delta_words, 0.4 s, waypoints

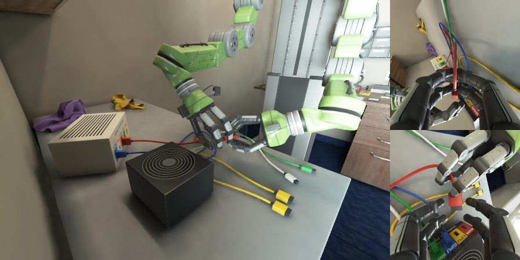R 61 231 432, 51 80 -31, 36 -53 -77, 40, tips 18 -28 146, 18 28 147, -18 25 146, -18 -24 147. L 103 236 462, -85 40 34, 18 83 -52, 0, tips 19 8 146, 18 -8 147, -18 -11 143, -18 11 144. Base. Camera 325, -1 41 91, 100 2 0

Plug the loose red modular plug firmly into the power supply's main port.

R left 24 up 32 away 2 tipnear 5 ccw 4 tipleft 5 close 4t500501500i500498500m500501500r500498500 L right 0t500500500i500500500m500516492r500484492 B500500500
